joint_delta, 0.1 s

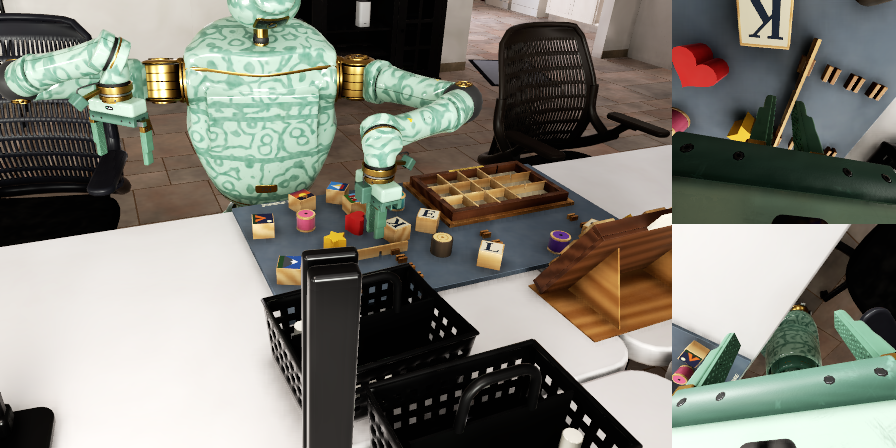R joints 123 74 -76 133 -120 136 -137, 397 -304 195, 1 -1 -100, -51 -86 0, 110. L joints 111 44 -92 101 126 -109 21, 561 211 71, -1 0 -100, 95 32 -1, 20. Torso joints 143. Base. Camera 1599 -49 681, -86 15 -49, 15 99 3

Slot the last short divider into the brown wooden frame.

R500500501500501499501500 L485460512455487501446500 B500500500
